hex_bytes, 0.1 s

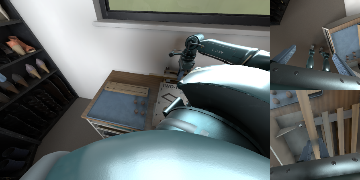R 283 364 458, 0 100 0, 22 0 98, 21. L -458 176 176, 0 100 0, 74 0 67, 110. Base. Head -42 47. Camera 611, 0 73 68, 100 0 0

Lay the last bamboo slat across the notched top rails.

6C37FC83E81A8097FEFF8800800800800800800000800800800800800
